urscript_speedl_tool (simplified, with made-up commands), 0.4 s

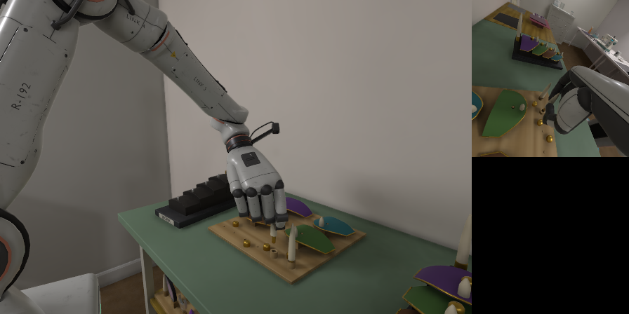R 83 296 580, 20 98 0, 23 -5 -97, 0, tips 24 52 154, 26 80 156, 9 62 90, -14 58 81, -31 59 73. Camera 379, 0 22 98, 100 1 0

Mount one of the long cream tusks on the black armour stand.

speedl(in_tool([0.003, -0.172, -0.074, 0.08, 0.02, -0.36]), a=5)
rq_move(255)
set_thumb([0.000, 0.000, 0.000])
set_index([0.000, 0.000, 0.000])
set_middle([0.000, 0.002, -0.002])
set_ring([0.001, 0.004, -0.003])
set_little([-0.001, 0.002, -0.004])
